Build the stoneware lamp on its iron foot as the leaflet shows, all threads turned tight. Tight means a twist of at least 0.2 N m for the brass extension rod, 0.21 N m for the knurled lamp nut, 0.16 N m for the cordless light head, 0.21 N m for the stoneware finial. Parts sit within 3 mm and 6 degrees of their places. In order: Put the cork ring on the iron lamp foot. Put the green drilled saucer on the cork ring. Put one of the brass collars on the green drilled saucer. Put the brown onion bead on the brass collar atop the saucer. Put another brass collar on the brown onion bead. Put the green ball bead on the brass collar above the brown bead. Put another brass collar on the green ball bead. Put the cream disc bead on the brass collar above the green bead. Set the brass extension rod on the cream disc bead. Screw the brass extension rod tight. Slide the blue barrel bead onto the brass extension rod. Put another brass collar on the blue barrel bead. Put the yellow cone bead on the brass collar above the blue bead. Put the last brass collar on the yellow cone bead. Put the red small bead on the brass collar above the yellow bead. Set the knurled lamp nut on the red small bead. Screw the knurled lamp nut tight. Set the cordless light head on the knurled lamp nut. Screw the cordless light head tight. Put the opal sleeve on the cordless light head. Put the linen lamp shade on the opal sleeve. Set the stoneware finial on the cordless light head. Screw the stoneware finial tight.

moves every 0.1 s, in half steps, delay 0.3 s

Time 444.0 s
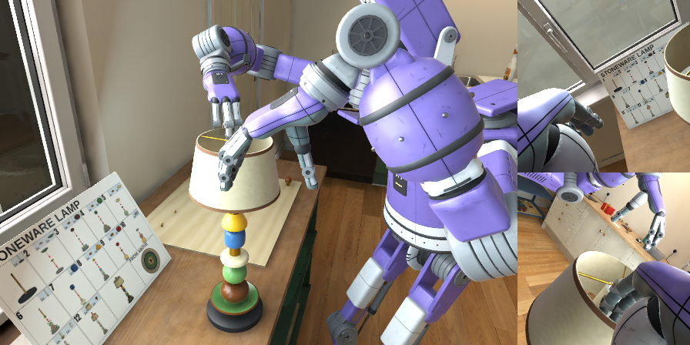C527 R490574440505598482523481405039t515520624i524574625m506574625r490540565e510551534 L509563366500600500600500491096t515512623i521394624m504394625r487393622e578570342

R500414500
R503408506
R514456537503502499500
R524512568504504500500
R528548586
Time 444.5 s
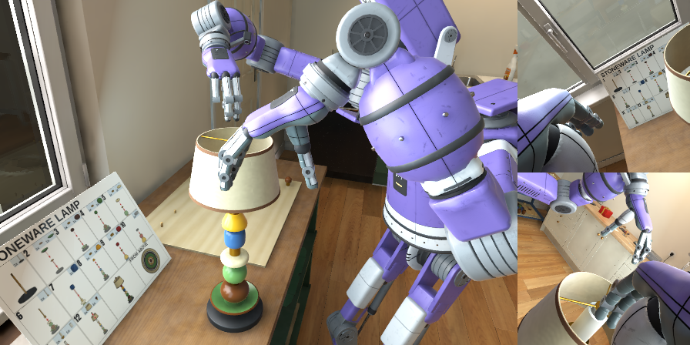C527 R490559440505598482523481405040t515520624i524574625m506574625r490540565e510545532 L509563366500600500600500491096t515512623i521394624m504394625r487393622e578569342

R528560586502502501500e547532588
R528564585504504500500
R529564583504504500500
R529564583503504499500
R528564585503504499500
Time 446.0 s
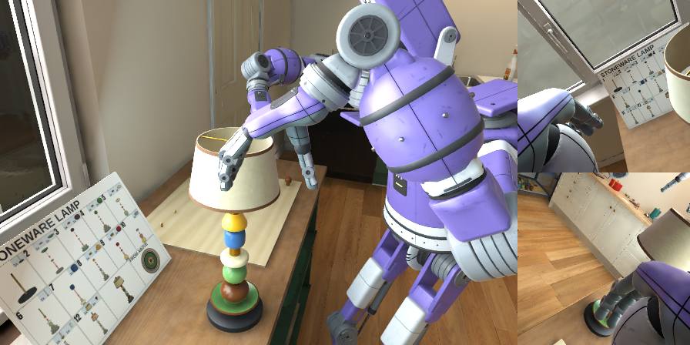C527 R512602506502599489513489401040t515520624i524574625m506574625r490540565e560562579 L509563366500600500600500491096t515512623i521394624m504394625r487393622e578570342

R529566583505504498500
R528562585504504500500
R528564585503504502500
R528564585504504500500
R529564587504504500500e534508496
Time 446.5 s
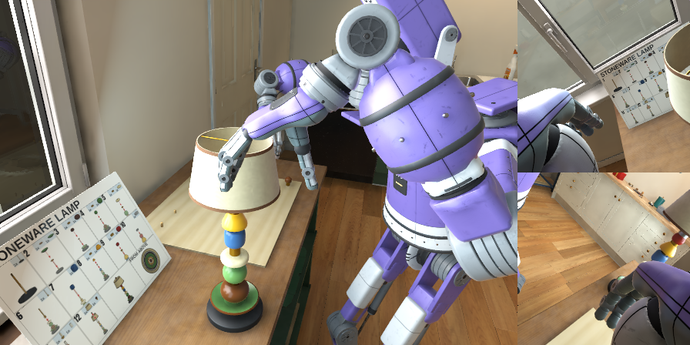C527 R520620530502600492509492401040t515520624i524574625m506574625r490540565e580564582 L509563366500600500600500491096t515512623i521394624m504394625r487393622e579569342

R528562585504504500500e525512496
R529562583504504500500
R528562582504504500500
R528566585506504501500
R528564585
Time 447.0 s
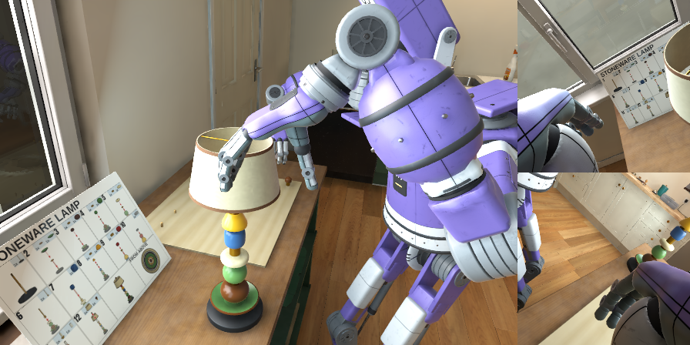C527 R528637553501600495505495400040t515520624i524574625m506574625r490540565e590565581 L509563366500600500600500491096t515512623i521394624m504394625r487393622e578570342

R528562585504504500500
R526560581504504500500
R522552567504502500500
R516538550504502500500
R508520527
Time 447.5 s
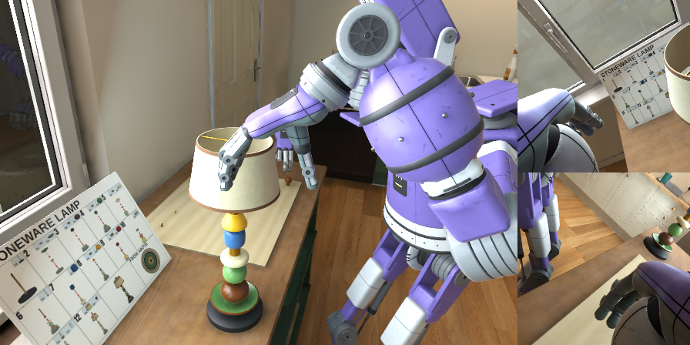C527 R536655577500600498501498400040t515520624i524574625m506574625r490540565e590569581 L509563366500600500600500491096t515512623i521394624m504394625r487393622e578570342

R502506508
hold
hold
R501528498
R503554499
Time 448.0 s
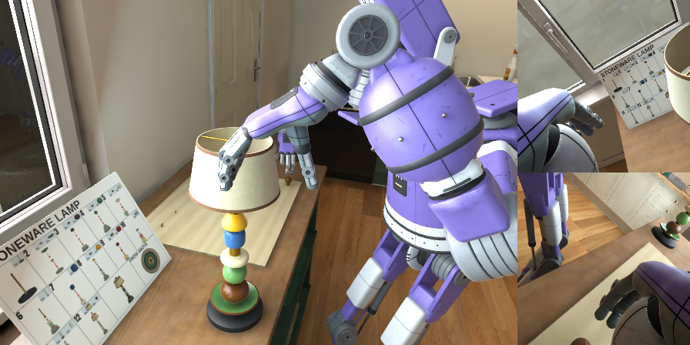C527 R539662586500600500501500400040t515520624i524574625m506574625r490540565e586573581 L509563366500600500600500491096t515512623i521394624m504394625r487393622e578570342

R499554502e485538494 Le499500502
R499540502e504558489
R500522500e517548486
R501510498e511520492
Re500500500
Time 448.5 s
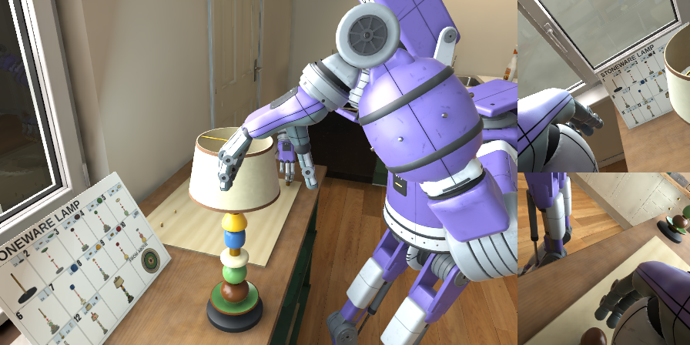C527 R539671586500600500501500400040t515520624i524574625m506574625r490540565e583578580 L509563366500600500600500491096t515512623i521394624m504394625r487393622e578570342

hold
hold
Rt500502500i500498500m500497500
Rt500505500i500496500m500495500
Ri500496500m500495500
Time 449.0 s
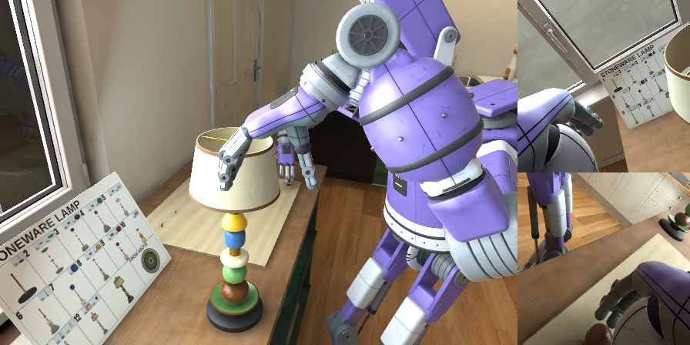C527 R539674586500600500500500400040t515520624i524574625m506574625r490540565e584584578 L509563366500600500600500491096t515512623i521394624m504394625r487393622e578570342

Rt500504500i500496500m500495500
Rt500503500i500496500m500495500
Rt499503500i500496500m500495500
Rt499503500i500496500m500495500
Rt500503500i500496500m500495500
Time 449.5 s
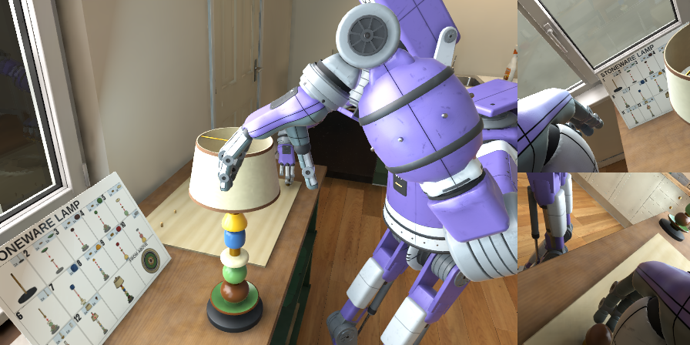C527 R539674586500600500500500400029t516525624i524569625m506568625r490540565e584584578 L509563366500600500600500491096t515512623i521394624m504394625r487393622e578570342

Rt500499500i500496500m501500500
Rt500501500i500499500m500499499
Rt501507498i500498499m500496498
Rt501513497i499497499m500494498r500500497
Rt501511498
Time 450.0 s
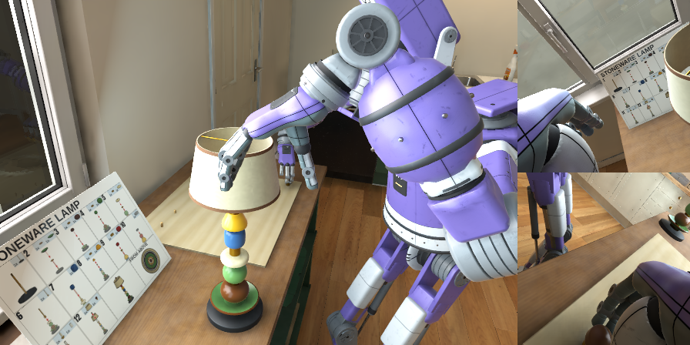C527 R539673586500600500500500400023t515526624i524564626m506564626r490540565e584584578 L509563366500600500600500491096t515512623i521394624m504394625r487393622e578570342

Ri499496499r500500497
Rr500500497
hold
Ri499495499m499494498r500500497
R500494500t500510498r500501497
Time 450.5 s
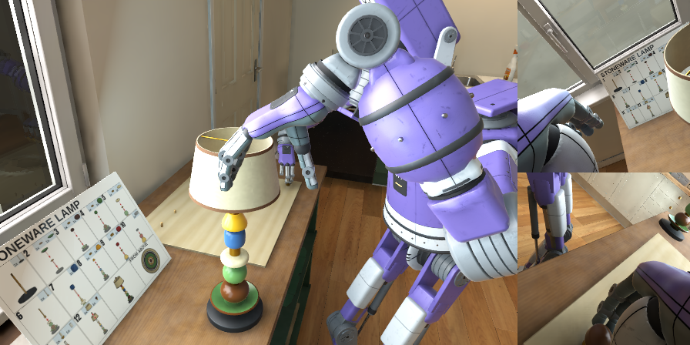C527 R539674586500600500500500400021t515528624i524564625m507563625r490540562e584584578 L509563366500600500600500491096t515512623i521394624m504394625r487393622e578570342

R499466497t500511497
R497438489i500495498r500501498
R490424465500498500500t501512496r500501498
R481424439500496500500t501513496i499494498m500493497
R476428425500496500500r500501499
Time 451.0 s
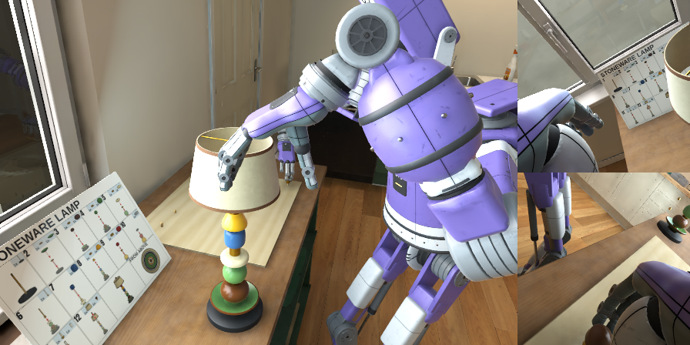C527 R539669585500600500500500400021t515528624i523564625m506563625r490541558e586582579 L509563366500600500600500491096t515512623i521394624m504394625r487393622e578570342

R473430416498494499500r500502500
R474432415498494499500
R473434416498494499500
R474436419497494501500e495492502
R474436419497494501500e487496502
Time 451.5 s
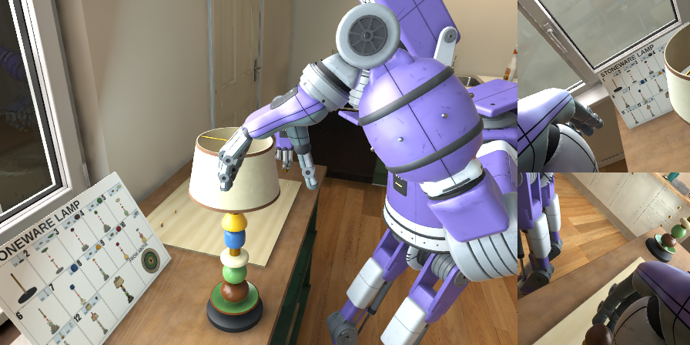C527 R533648567500600501505501400020t515528624i523564625m506563625r490543556e593572580 L509563366500600500600500491096t515512623i521394624m504394625r487393622e578570342

R473434416498494499500e479492504
R473434416498494499500e468494505
R473434416498494499500e459496504
R473434416498494499500
R475436417499494502500t499513496
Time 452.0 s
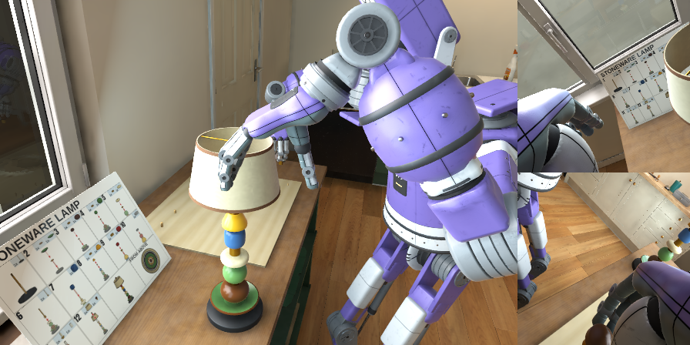C527 R526630544500600501511501401020t515528624i523564625m506563625r490543556e591568581 L509563366500600500600500491096t515512623i521394624m504394625r487393622e578570342

R473434416499494502500
R473434416498494499500
R474436419498494499500
R473434416497494501500
R474436419499494502500
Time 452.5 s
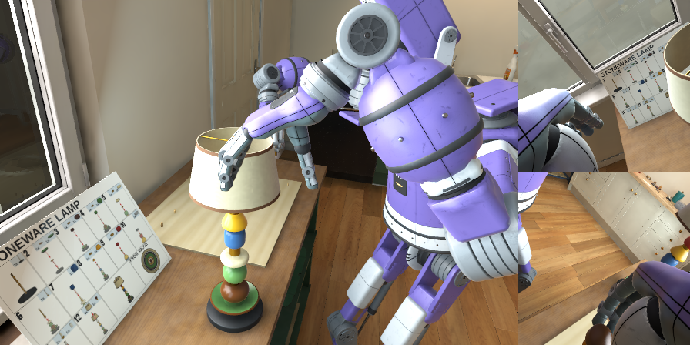C527 R519612521500600501516501401020t515528624i523564625m506563625r490543556e576566581 L509563366500600500600500491096t515512623i521394624m504394625r487393622e578570342

R475436417500494500500
R475436417498494499500
R474434419498494499500
R474434419499494502500
R475436417499494502500e419462444
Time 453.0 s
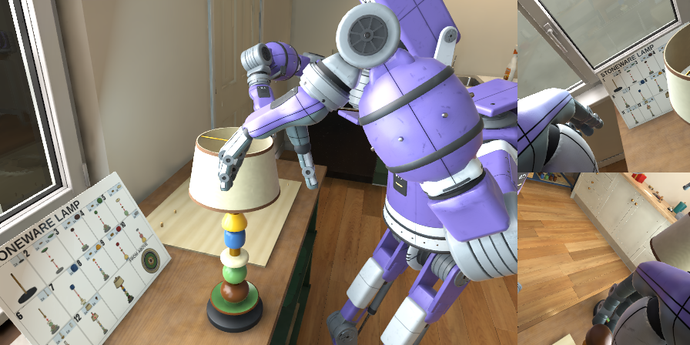C527 R512594498500600501522501403020t514528624i523564625m506563625r490543556e552562576 L509563366500600500600500491096t515512623i521394624m504394625r487393622e578570342

R474434415500494500500e422454434
R474434419500494500500e431454430
R474436419497494501500
R474438415497494501500
R474444415500494500500
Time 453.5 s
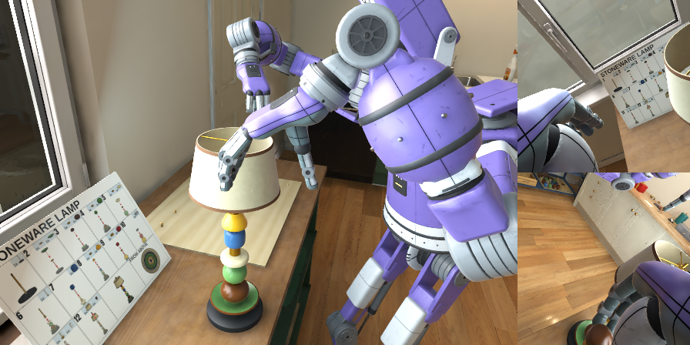C527 R505576476500600501528501404020t514528624i523564625m506563625r490543556e528552561 L509563366500600500600500491096t515512623i521394624m504394625r487393622e578570342

R472452411499494502500
R470458406499494502500e464460404
R469470400499494502500e470468401
R468480397499494502500e474476394
R468490397499496502500e481482394
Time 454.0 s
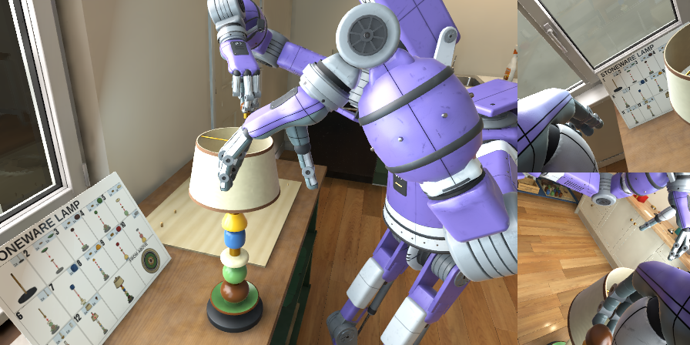C527 R498560451500600500534500406020t514528624i523564625m506563625r490543556e513541537 L509563366500600500600500491096t515512623i521394624m504394625r487393622e578570342

R468500402499496502500e488492395
R473502416499496502500e493496405
R479502438499496502500e500498427
R488502468e503498463
hold
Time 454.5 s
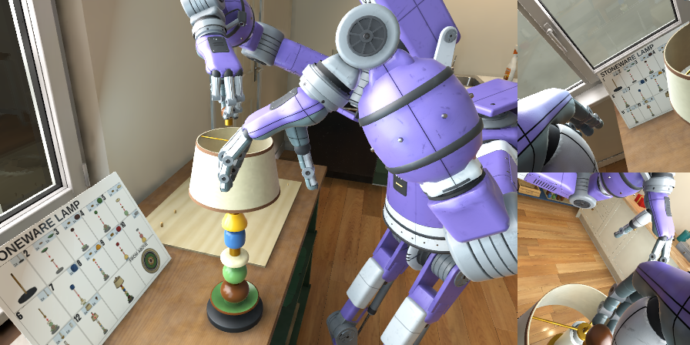C527 R489556424501600501539500408020t514528624i523564625m506563625r490543556e507535508 L509563366500600500600500491096t515512623i521394624m504394625r487393622e578570342

Rt501513497
R499502502
hold
hold
R517500507
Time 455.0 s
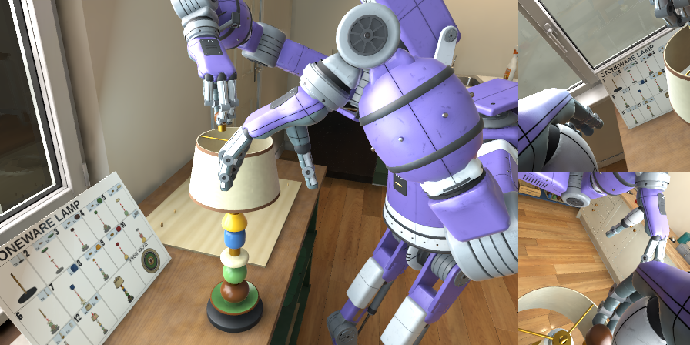C527 R487556418500600500540500408020t514528624i523564625m506563625r490543556e508534498 L509563366500600500600500491096t515512623i521394624m504394625r487393622e578570342

R531502515
R529504514499500497500
R520508509
R509514505
R502516501
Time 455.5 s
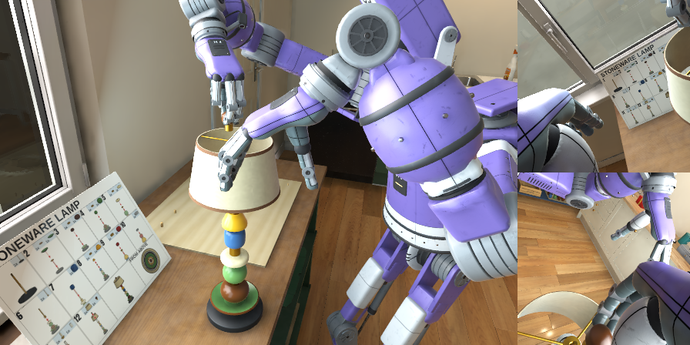C527 R491557419500600500540500408020t515528624i523564625m506563625r490543556e507535501 L509563366500600500600500491096t515512623i521394624m504394625r487393622e578570342

R500518500
R500516500
R500508500
hold
R500500500
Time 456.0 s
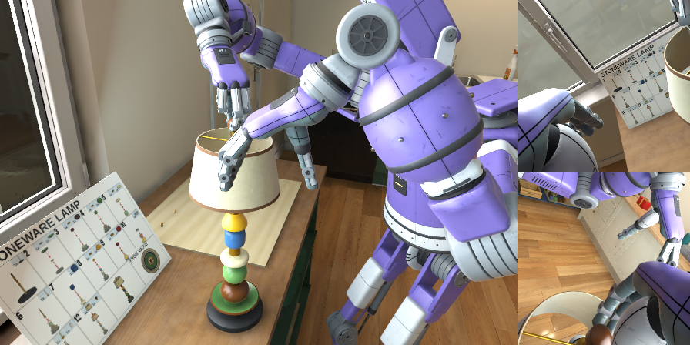C527 R493561420501600500540500408020t515528624i523564625m506563625r490543556e507537505 L509563366500600500600500491096t515512623i521394624m504394625r487393622e578570342

hold
R500500500500508500500
R500500500502544501500e510478535
R499500502502582501500
R499500502500600500500e531446556
R500500500497604501500
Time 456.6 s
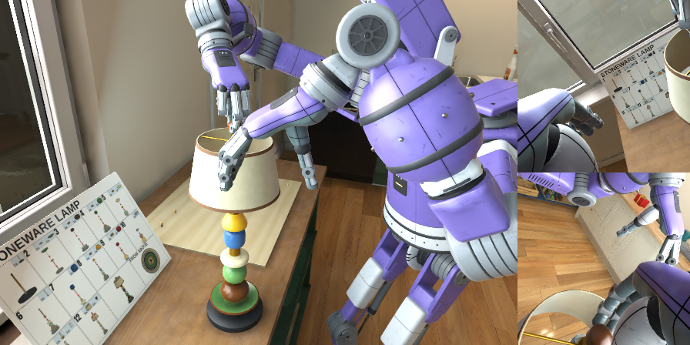C527 R493561420501600500533500406020t515528624i523564625m506563625r490543556e507537506 L509563366500600500600500491096t515512623i521394624m504394625r487393622e578570342

R500500500499604502500e544424511
R500500500500602500500
R501500498500604500500e547428457
R501500498500604500500e536444440
R500500500500604500500e519472426
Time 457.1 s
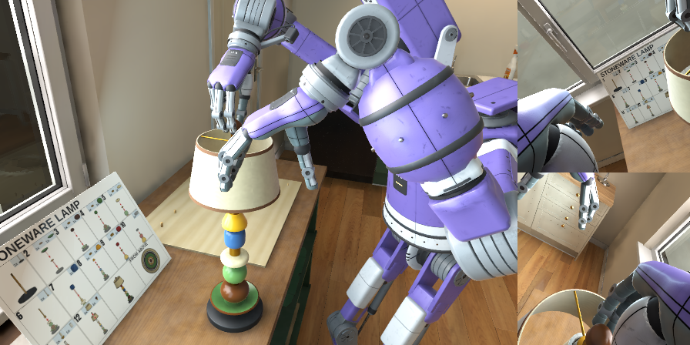C527 R493561420501600500444501417020t514528624i523564625m506563625r490543556e515522516 L509564366500600500600500491096t515512623i521394624m504394625r487393622e579570342

R499500497499604502500e514484414
R499500497502604501500e508500404
R501500498502594501500
R501500498502558501500
R501500498502522501500
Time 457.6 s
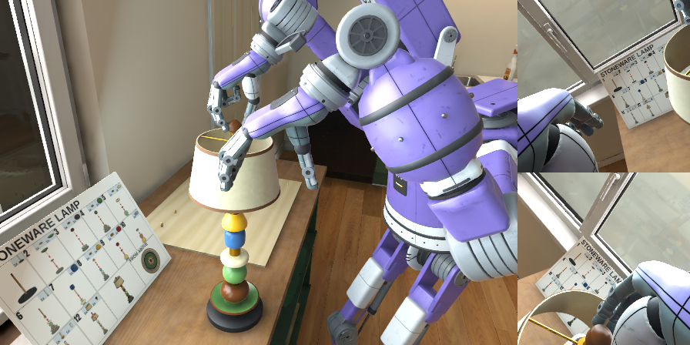C527 R493561420500600499400500502020t514528624i523564625m506563625r490543556e523510499 L509563366500600500600500491096t515512623i521394624m504394625r487393622e578570342

hold
Rt504513496
Rt503510498i500496499m500495498
R499500497501498498500t501503499i500499499m500498499
R497500496499496497500t499500500i500501500m500501500
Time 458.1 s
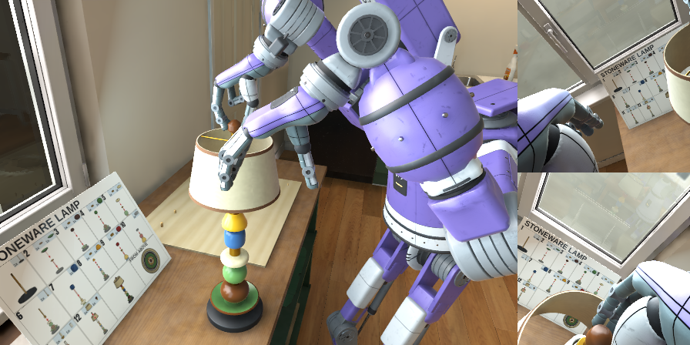C527 R493561420499600499407499537020t513528624i523563625m506563625r490543556e525510486 L509563366500600500600500491096t515512623i521394624m504394625r487393622e578570342

R497500496498492499500t499499500i500501500m500501500
R499500497500480500500t500499500i500502500m500502500
R500502500500444500500t501498500i500503500m500502500
R500502500500408500500t501497500m500503500
R501500503500392500500t500498500e467532596
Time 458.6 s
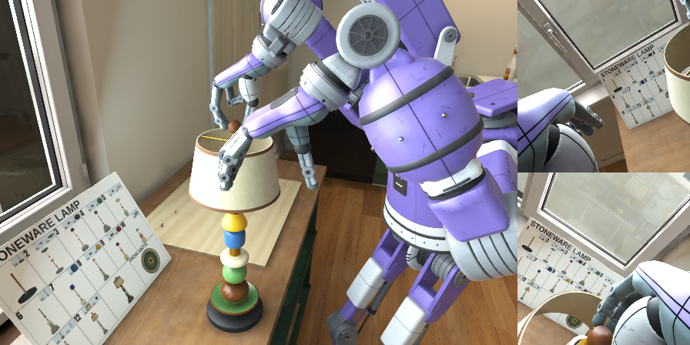C527 R493561420500600499405500532024t512526624i524564625m506565626r490543556e524511487 L509563366500600500600500491096t515512623i521394624m504394625r487393622e578570342

R501500503500386500500i500501500m500503500r500499502
R502500501498386499500t501501500i500501501r500498506e466556582
R500500500498388499500i500502501r500497507
R499500502498388499500i500501500r500498506
R499504502500392500500t501500500r500499504
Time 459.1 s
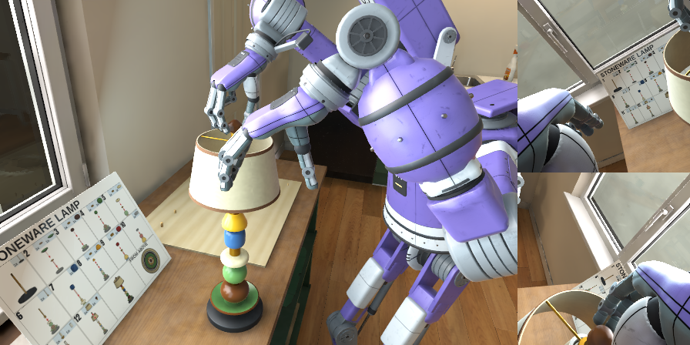C527 R494562420500600500416500446030t513523624i524567625m506569626r490543557e517518507 L509563366500600500600500491096t515512623i521394624m504394625r487393622e578570342

R497500501500392500500
R498500499499390497500
R500502500499386497500e481538428
R500502500501388498500
R500500500500388500500
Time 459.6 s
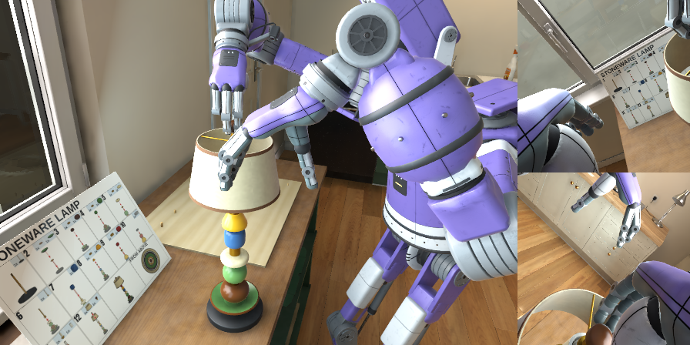C527 R493561420499600501503501400030t515524624i524569625m506569626r490540565e508535513 L509563366500600500600500491096t515512623i521394624m504394625r487393622e578570342

R503502499501392498500
R503502499501432498500
R503500499503474499500
hold
R502500501502500501500
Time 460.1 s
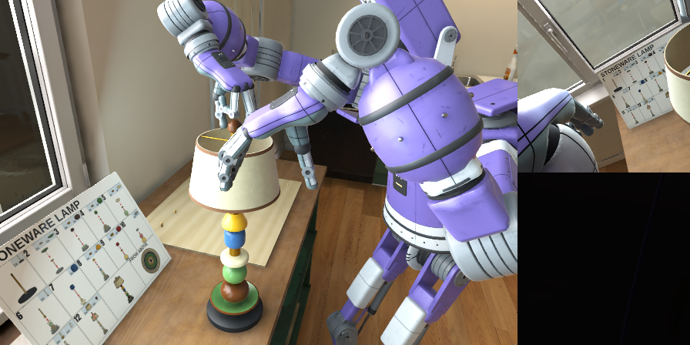C527 R493562420501600499586499449030t515524624i524569625m506570626r490540566e507542487 L509563366500600500600500491096t515512623i521394624m504394625r487393622e578570342

hold
Rt500502500i500499500m501497500
Rt500505500i500496500m501494500
R500498500500502500500
R500500500500504500500t500504500i500496500m500494499
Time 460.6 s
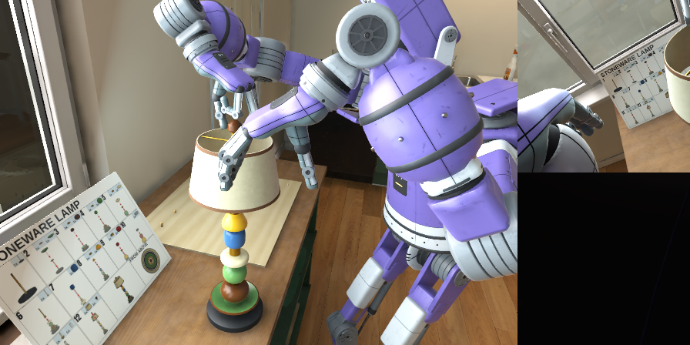C527 R493562420500600500589500454030t515524624i524569625m506569626r490540566e508541483 L509563366500600500600500491096t515512623i521394624m504394625r487393622e578570342

R500500500500504500500t500499500i500496500m500499499
R499500502500508500500t501503499i500499500m499498499
R499500502500518500500t501509498i500498499m499495498r500500499e494496527
R499500502500552500500t502515496i499496498m499493497r500500497
R500500500500590500500t502515496i499494498m500493497
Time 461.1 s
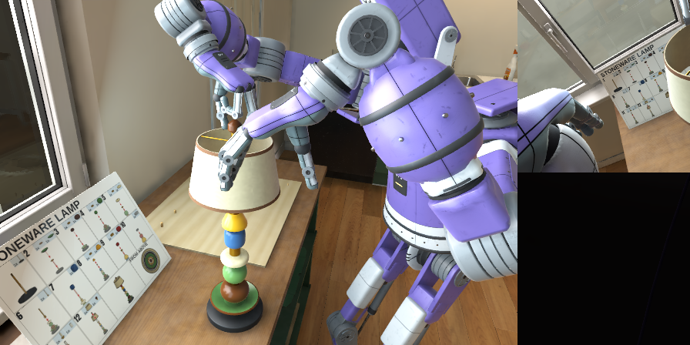C527 R494561420500600500587500451024t515526625i524565626m507565626r490540566e508541483 L509563366500600500600500491096t515512623i521394624m504394625r487393622e578570342

R500500500500608500500r500500497e496490614
R502500501500612500500m500493498r500500497
R503500499497612501500
R501500498497612501500r500500497e526446560
R501500498498610499500
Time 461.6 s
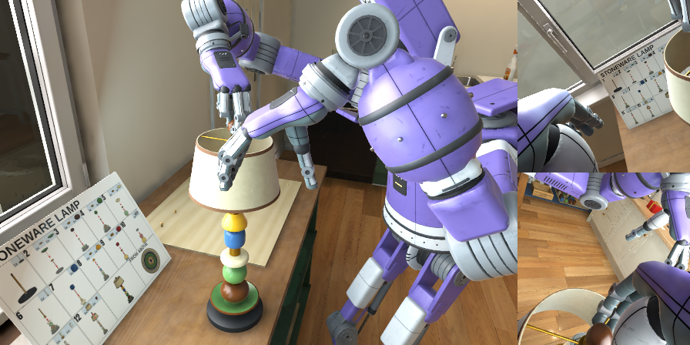C527 R493562420500600501536501407020t515529624i524565625m506564625r490540562e506540502 L509563366500600500600500491096t515512623i521394624m504394625r487393622e578570342

R501500498498612499500r500501497
R500500496499610502500
R500500496501612503500e537428445
R499500497502614501500r500501499
R497500496502614501500e539448410
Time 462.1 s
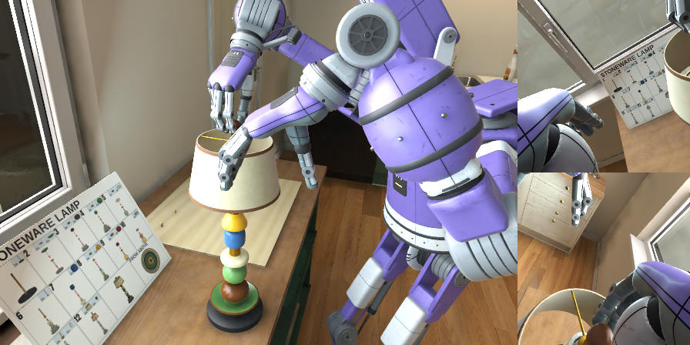C527 R494562420501600500437501422020t514529624i524564625m506563625r490541558e512526515 L509563366500600500600500491096t515512623i521394624m504394625r487393622e578570342

R497500496501612503500
R499500497501606503500m500494498r499501499e536478399
R499500497501568503500
R499500497502528501500
hold
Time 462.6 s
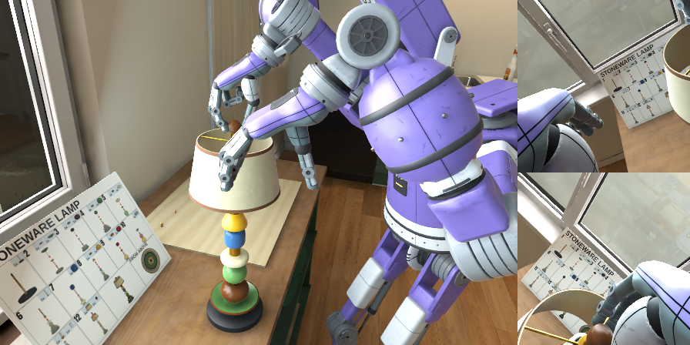C527 R494562420501600500401501516020t513529624i524564625m506563625r490542556e522511495 L509563366500600500600500491096t515512623i521394624m504394625r487393622e578570342

hold
R497500496502498501500t504512497i499496499m500495498
R497500496500496500500t501504499i500498499m500498499
R498500499500492500500t500499500i500501500m500501500
R498500499500480500500t500499500i500501500m500501500
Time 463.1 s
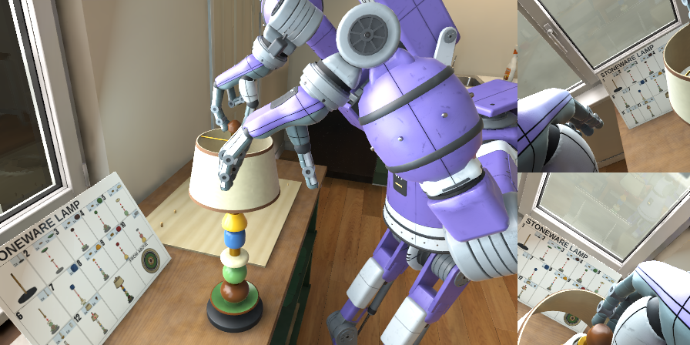C527 R494562420500600500407500537020t513529624i524564625m506564625r489543555e525510486 L509563366500600500600500491096t515512623i521394624m504394625r487393622e578570342

R499500497500444500500t500499500i500502500m500502500
R501502498500408500500t500498500i500503500m500502500e472516583
R499500502500392500500t500498500m500503500
R501498503500388500500t500498500i500501500m500502500e465544592
R500500500498386499500t501499500m500503500r500499503
